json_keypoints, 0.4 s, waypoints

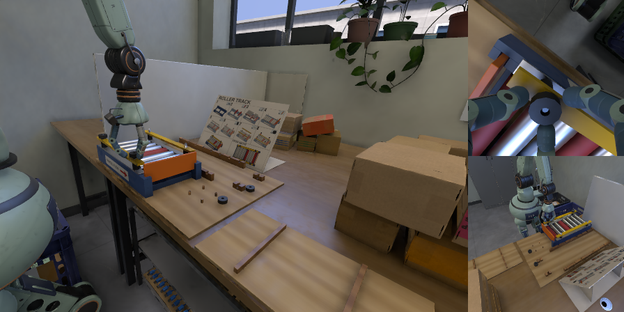R 275 42 879, -1 0 -100, -13 99 0, 35, tips 0 -26 147, 22 13 147, -22 13 146. Base. Camera 15 -581 1108, 71 62 -34, 67 -74 6
{"arm": {"points": [276.1, 42.4, 998.8, 278.8, 14.9, 878.7, 271.7, 69.8, 878.8], "thumb": [0.0, -26.2, 146.8], "index": [22.0, 13.2, 146.6], "middle": [-21.7, 12.8, 146.2]}, "base": [0.0, 0.0, 0.000]}

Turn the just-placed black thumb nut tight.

{"arm": {"points": [275.5, 42.9, 998.5, 296.8, 30.7, 878.4, 252.4, 53.8, 878.7], "thumb": [0.0, -21.2, 146.8], "index": [18.0, 10.2, 146.6], "middle": [-18.7, 10.8, 146.2]}}
